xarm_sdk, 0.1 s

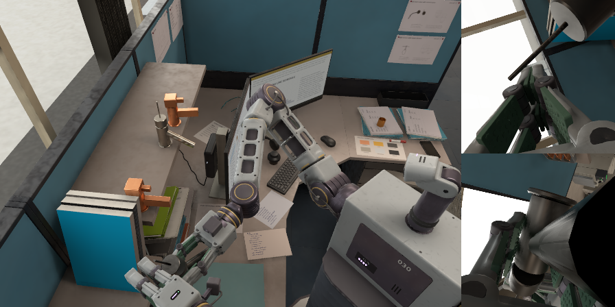R 593 -259 129, 97 21 -11, -21 98 0, 41. L 674 -253 234, 21 -96 -21, -4 20 -98, 0. Camera 708 81 837, -43 -56 -71, -79 61 -1
right.set_servo_cartesian([592.8, -258.7, 128.9, 179.9, 83.4, -167.8])
right.set_gripper_position(312)
left.set_servo_cartesian([673.5, -253.0, 233.8, -101.9, 0.2, -167.8])
left.set_gripper_position(0)

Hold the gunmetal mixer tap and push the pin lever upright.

right.set_servo_cartesian([591.5, -258.2, 131.0, 180.1, 83.5, -167.5])
right.set_gripper_position(238)
left.set_servo_cartesian([655.7, -254.3, 233.1, -101.9, 0.2, -167.8])
